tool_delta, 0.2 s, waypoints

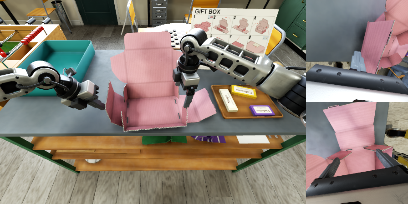R 117 406 366, 1 100 -3, 15 -3 -99, 110. L -197 419 310, 42 89 18, 90 -43 5, 0. Base. Head 0 52. Camera 1346, 0 78 62, 100 0 0

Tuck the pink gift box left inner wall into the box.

R500505509502500500501 L500500500 B500500500
